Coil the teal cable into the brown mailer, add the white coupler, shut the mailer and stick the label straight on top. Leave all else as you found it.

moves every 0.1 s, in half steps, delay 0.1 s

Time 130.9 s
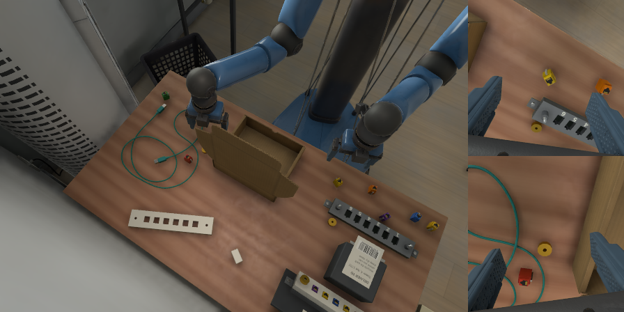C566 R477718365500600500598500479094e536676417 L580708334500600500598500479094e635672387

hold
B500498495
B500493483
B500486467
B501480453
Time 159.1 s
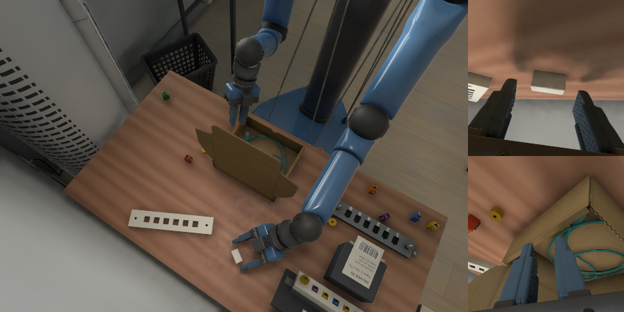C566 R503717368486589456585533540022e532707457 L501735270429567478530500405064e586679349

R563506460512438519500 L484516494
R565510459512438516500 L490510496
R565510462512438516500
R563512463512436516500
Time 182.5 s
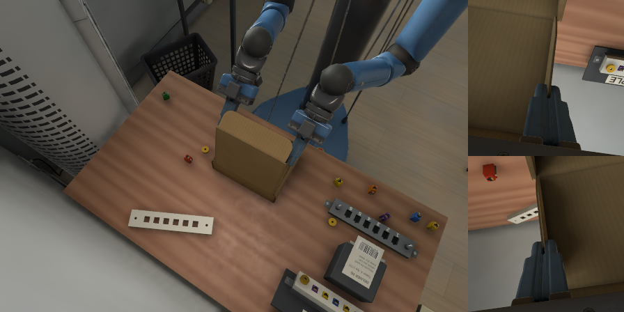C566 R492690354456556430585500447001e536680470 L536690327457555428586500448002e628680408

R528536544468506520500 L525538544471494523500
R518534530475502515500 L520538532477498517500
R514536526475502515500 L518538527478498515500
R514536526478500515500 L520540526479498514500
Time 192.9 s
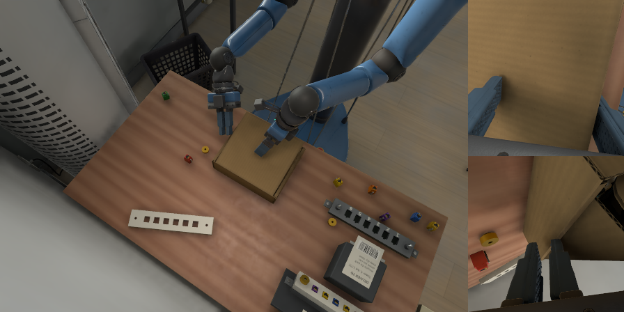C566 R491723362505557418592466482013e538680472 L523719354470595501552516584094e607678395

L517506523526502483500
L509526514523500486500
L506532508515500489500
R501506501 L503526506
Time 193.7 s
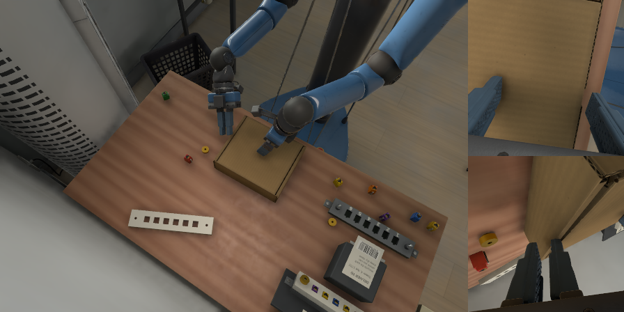C566 R491723362506557418592466482013e538680472 L526722358479597514553499585094e605678394

R493454496506526484500 L529438483456496506500
R485470492510550471500 L552444466442492498500
R481478491511562464500 L566456454443490497500
R480480490511564461500 L572472444455492502500
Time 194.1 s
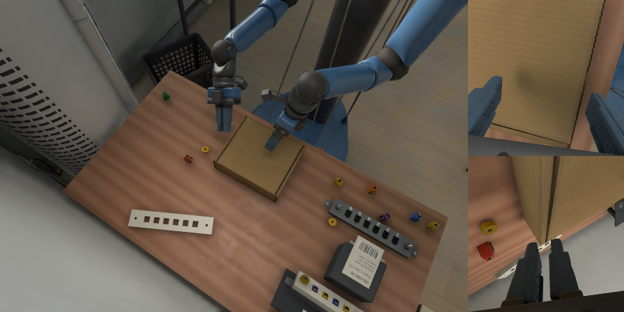C566 R489714361494562422579454458013e538680472 L533710353476595480550530581094e616680401

R478482488512566460500 L576484437463496505500
R478482488514570458500 L582496434473498505500
R480480490514572455500 L586502429481498509500
R481478491514576455500 L590504425482498511500
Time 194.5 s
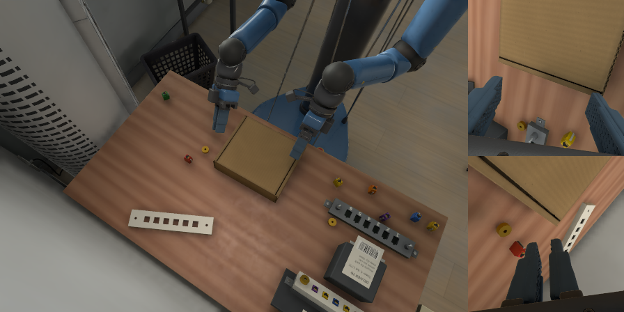C566 R484710359478573436531443424013e533680465 L551707339473586457546551573094e630680411

R481478494515576454500 L591504426481500512500
R483478492513576453500 L591504426481500512500
R485480492512570457500 L593504425479498511500
R491488495509542476500 L593506422479498511500
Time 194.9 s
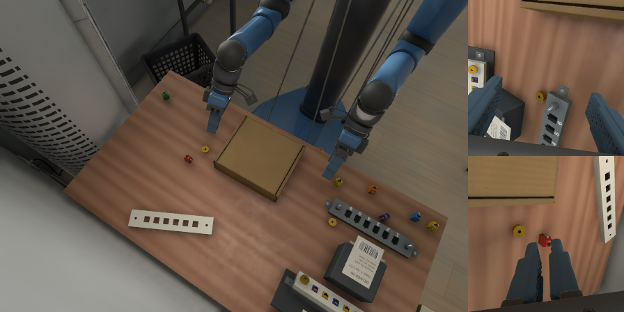C566 R480705357475587458465452420013e526678449 L571708322465576445540565565094e632678422

R497496500504514493500 L591506424482500511500
R501500501 L593502425482500511500
L590502425481498512500
L576510423482498511500
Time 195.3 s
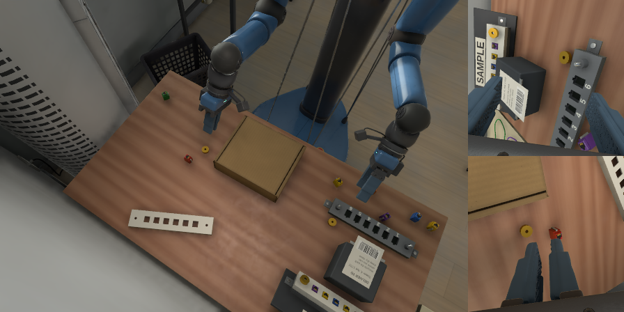C566 R479704357477590464452457424013e525677447 L591709306459565435534576555094e624679422

L552520420485498508500
L507536415
L476544419
L477528452500500500500
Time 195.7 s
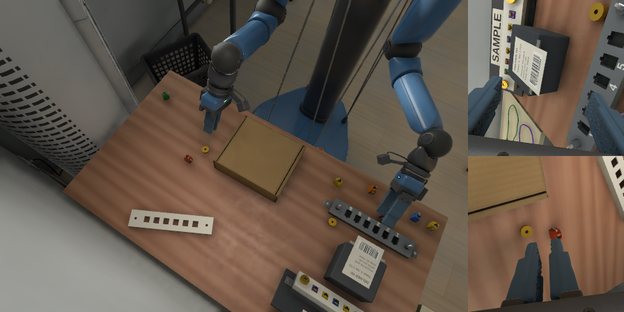C566 R480704357477590463452457424013e525677447 L598715288457557430530582548094e623680407

hold
hold
hold
hold
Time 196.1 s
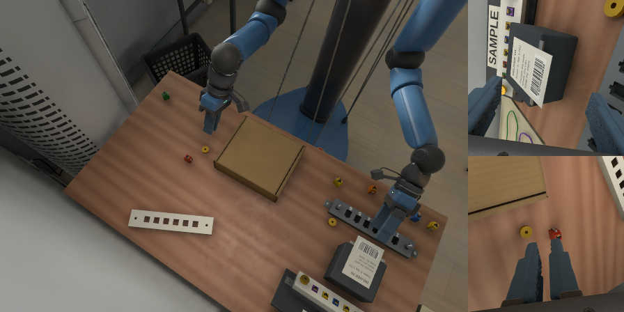C566 R479704357477590463452457424013e525677447 L596717284457557430530582548094e623680405

L499502499500500500460
L495510493500500500460
L494518489500498500460
L492518488500498500460
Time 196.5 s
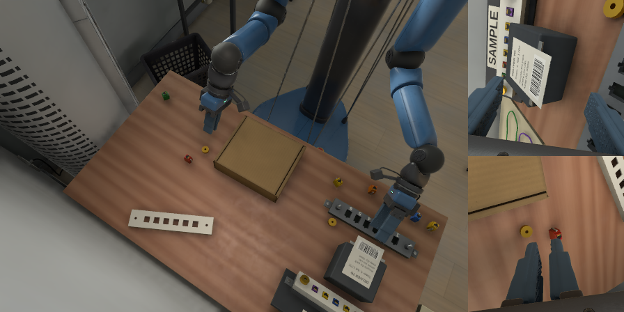C566 R479704357477590463452457424013e525677447 L596718283457557430530582548077e623680404

L491516486500498500460
L489510482500498500469
L488502478
L485500475
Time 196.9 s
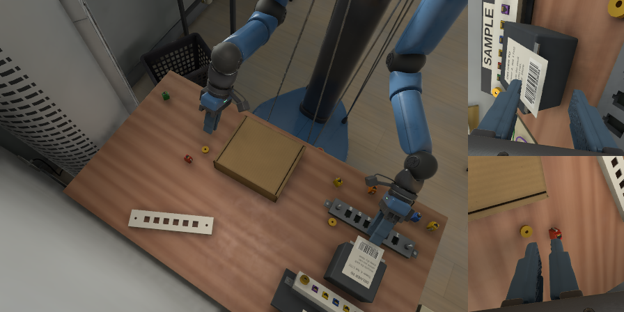C566 R479704357477590463452457424013e525677447 L594721279458556429529583549044e622680400

L486500477
L492500485
hold
hold
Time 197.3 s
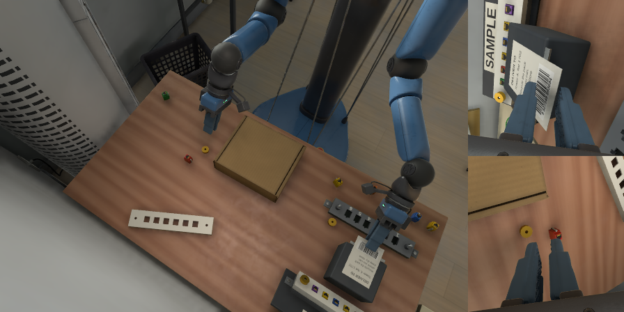C566 R479704357477590463452457424013e525677447 L591722275458557429529582549024e622680396

hold
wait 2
L501500501
hold
hold
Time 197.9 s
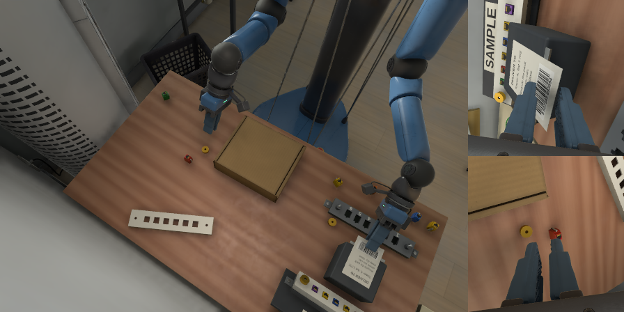C566 R479704357477590463452457424013e525677447 L591722276458557429529582549024e622680397

hold
R500500500500500500486 L500498500500500500476
hold
hold
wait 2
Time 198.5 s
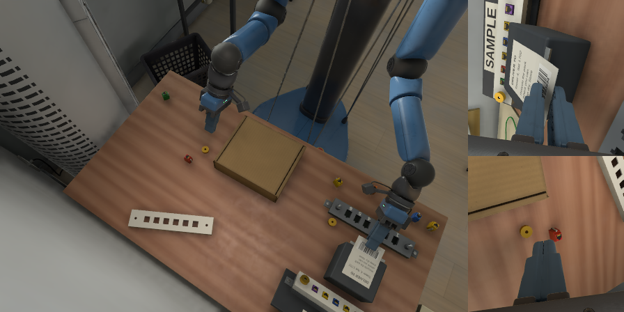C566 R479704357477590463452457424000e525677447 L591720275458556428528583548004e622680397

L503522506
L503510506
L503488506
L503464508
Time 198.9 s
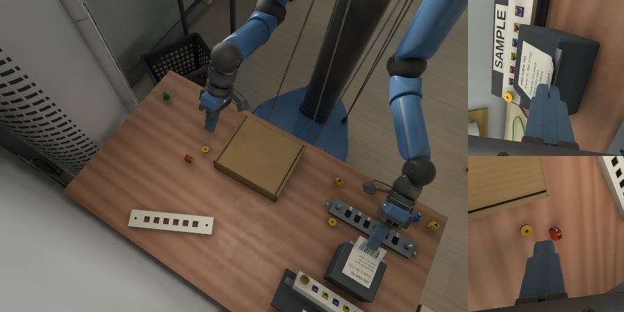C566 R479705357477590463452457424000e525677447 L591718275458555428528584547000e622680397

L503442508
L508436518
L513434528500500500500
L502442540
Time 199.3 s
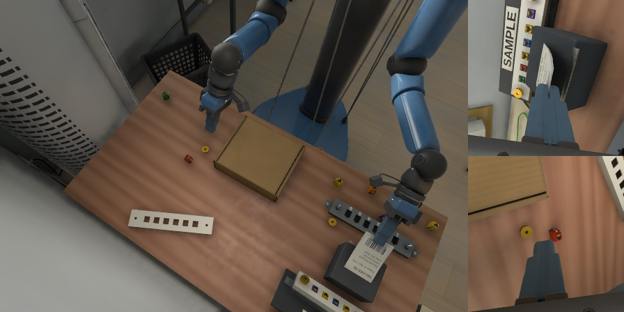C566 R480704357477590463452457424000e525677447 L593706278458556429529583549000e622680400

L478456553
L451476566499500501500
L427492574
L414500579497502503500
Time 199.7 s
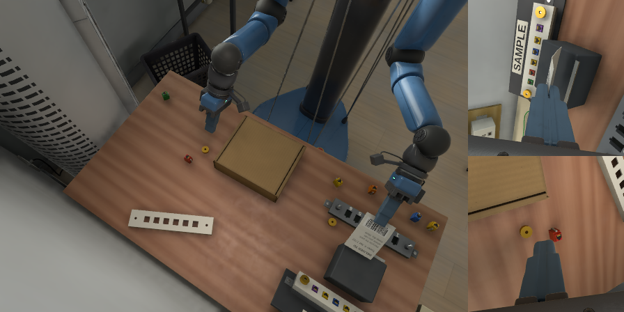C566 R480704356477590463452457424000e525677447 L586698291458556428528583548000e624680412

L410504581
L412504579497500500500
L412504579497500500500
L412504579497502503500
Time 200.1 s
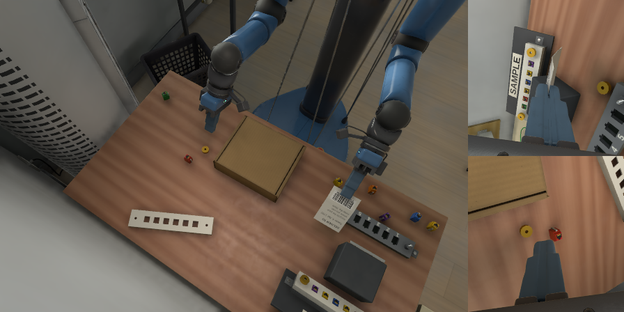C566 R479704357477590463452457424000e525677447 L566699309458554427528584547000e632679420

L412504579
L410506581
L410506581499500501500
L412504579497500503500
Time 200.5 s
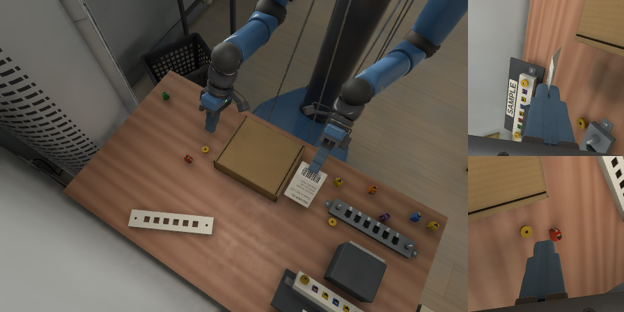C566 R480704357477590463452457424000e525677447 L547700327457553427527585545000e637679414

L410504581
L410504581499502501500
L410504581
L432504563
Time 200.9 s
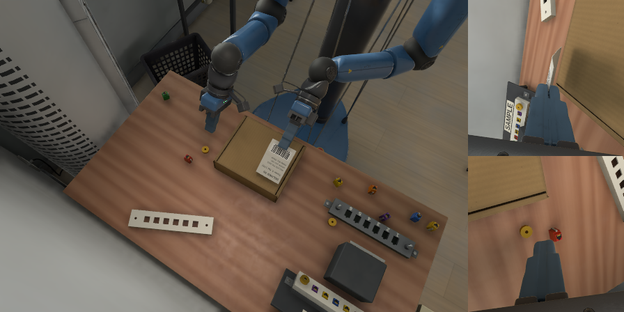C566 R479704357477590463452457424000e525677447 L527701344456550426526586543000e628680406

L469502528501500501500
L493500505
hold
hold
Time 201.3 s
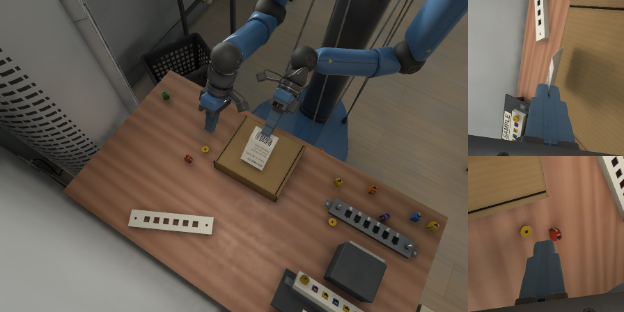C566 R479704357477590463452457424000e525677447 L520701350456551426526586544000e625680405

hold
R529506480501498499500 L503520506499500499500
R558510461503498497500 L508540512499498499500
R569512452504498498500 L511546515
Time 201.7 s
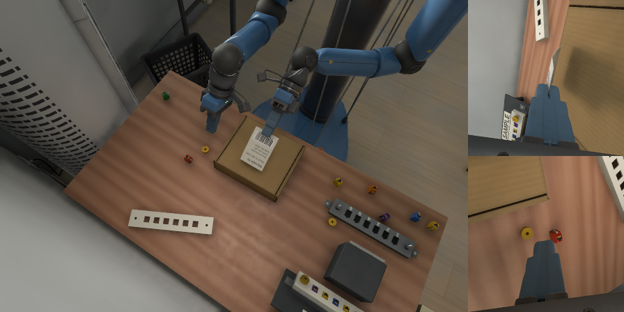C566 R484705354478591464453458423000e526677444 L521704351457550425526586543000e626680405

R570512450504498498500 L511542515
R569514452503498497500 L509542514
R566520454503498497500 L506542514
R563530460508498494500 L505540513
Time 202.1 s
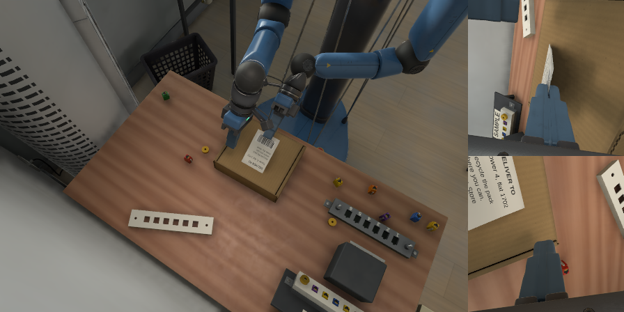C566 R499709343479592466453461421000e529675437 L523714354457550425526586543000e628680405

R558540466512500492500 L505536507
R546544474514500491500 L503522503
R533546481514500491500 L501508501
R517542491511500491500
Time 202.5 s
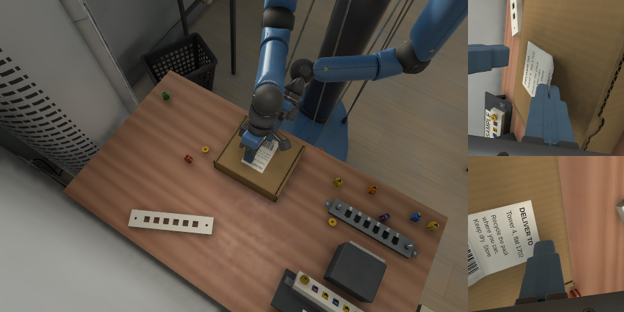C566 R510718336485596475451471418000e530671428 L524720356457550425526586543000e628680405

R506534500508500494500
R500520503506500497500
hold
hold
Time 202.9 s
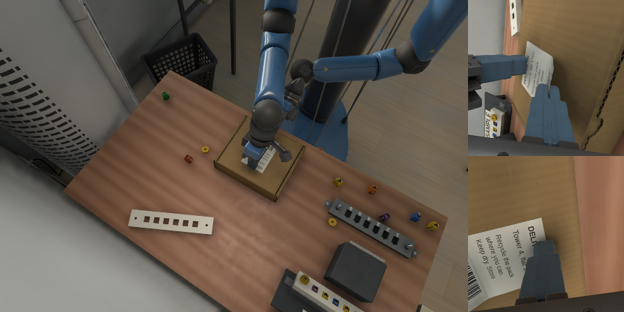C566 R512723335488597481450477416000e529669425 L524720356457550425526586543000e628680405

L500498500500498500510
L500498500500498500509
hold
hold
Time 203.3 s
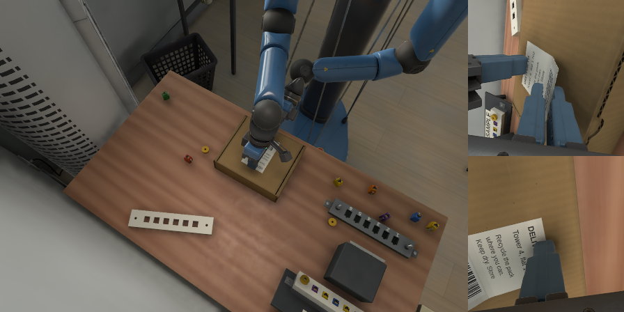C566 R512723335488597481450477416000e529669426 L524720356457550425526587543008e628680405

L502500504
L511496518
L521492533500504500500
L530492544495518493500
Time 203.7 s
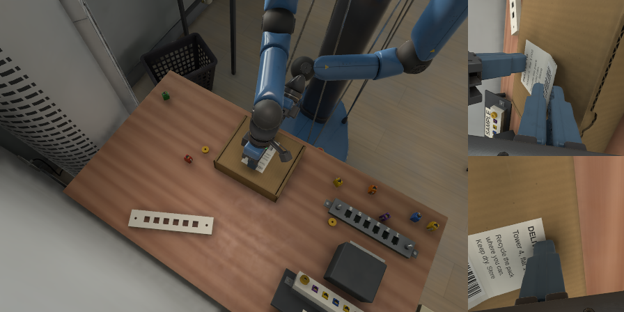C566 R512723335488597481450477416000e529669426 L526719360456550425526587543008e631680405

L538500548491532486500
L537508545489540485500
L533516538491538486500
L521534516494522492500
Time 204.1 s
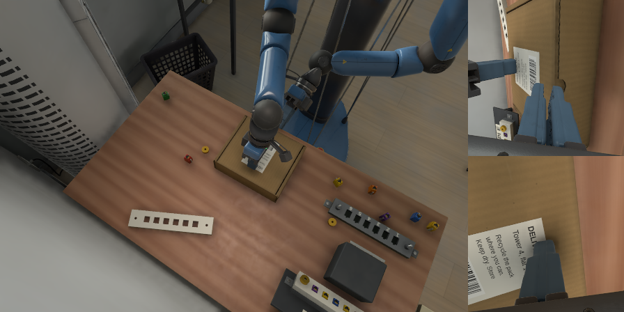C566 R512723335488597481450477416000e529669426 L534720370443550435545585527008e646677404

R502506504 L507548495
R512506519 L502536491
R523506540
R529506551
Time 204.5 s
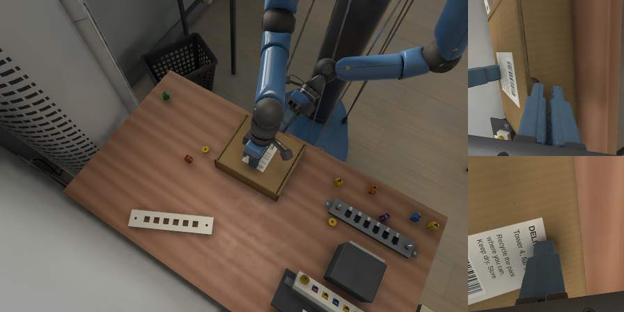C566 R514723338488597480450477417000e531672429 L535727369442550436546585525009e647677404

R532506554
R529508554
R528508553
R528508553
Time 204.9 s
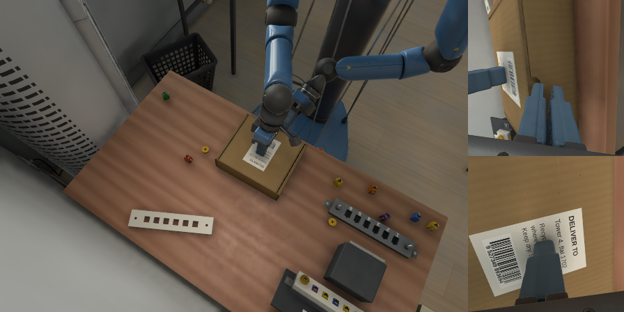C566 R520723348488597479450476417000e533676440 L536727369442550436546585525009e647677404

R528504550
R519486536
R506470517
R500474503
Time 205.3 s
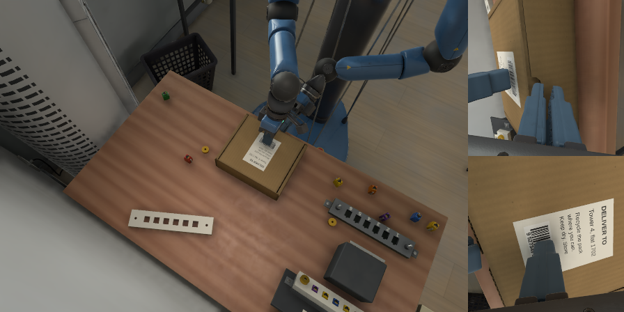C566 R524719355488597480450477416000e534677445 L536727369442550436546585525009e647677404

R500490500
hold
hold
R471474508490500505540 L524480500500502500540
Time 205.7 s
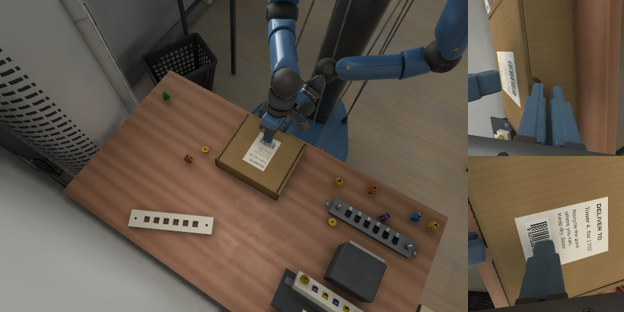C566 R524718355488597481450477416000e534677445 L536727369442550436546585525009e647677404

R443448518482500511540 L551458498501502499540
R435440524479500514540 L562452486501508490540
R437440524479500514540 L562454473501516482540
R444448520481500512540 L555462466500520479540
